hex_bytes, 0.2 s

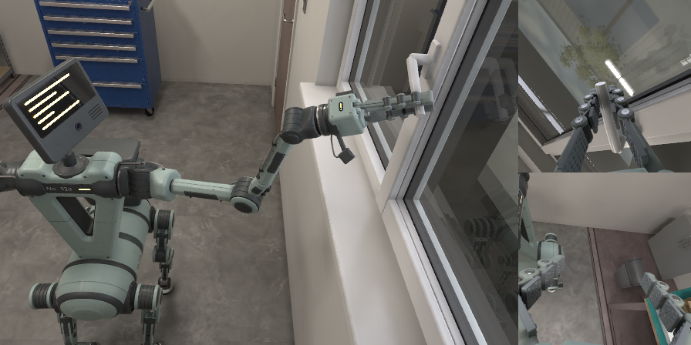R -821 615 655, 67 64 -38, -32 -22 -92, 116. L 313 337 606, 88 -42 -24, 48 75 45, 15. Camera 1811, 4 65 76, 100 -6 0

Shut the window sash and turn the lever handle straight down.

8058058078008008000007DF8877AA80C8C4989FFA
